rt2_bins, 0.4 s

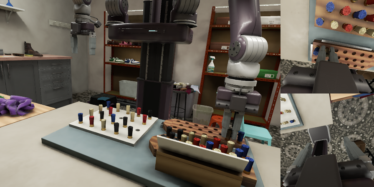R 316 -202 249, 0 0 -100, 0 -100 0, 94. L 430 425 64, 1 0 -100, 1 -100 0, 13. Base. Camera 915 362 270, -88 -39 -25, -42 91 6

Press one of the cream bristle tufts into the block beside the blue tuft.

0 128 128 128 128 128 128 0 128 128 126 128 128 128 254 128 128 128
